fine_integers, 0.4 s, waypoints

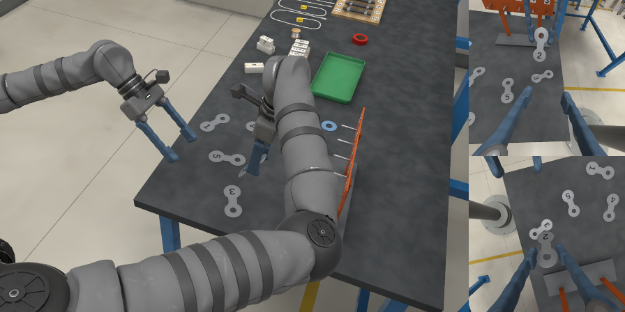R 619 -263 956, 1 15 -99, 100 5 2, 39. L 580 -80 945, 0 -71 -71, -100 1 -1, 64. Camera -29 -503 1672, 63 29 -72, 46 -88 5
61869,-26341,95637,-20919,-21999,-1803,3926,58028,-7950,94520,17460,-17742,7347,6430

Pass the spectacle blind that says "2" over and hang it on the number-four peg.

66786,-37882,95898,-22221,-26014,4726,2568,58035,-7567,94436,17454,-17726,7314,6430
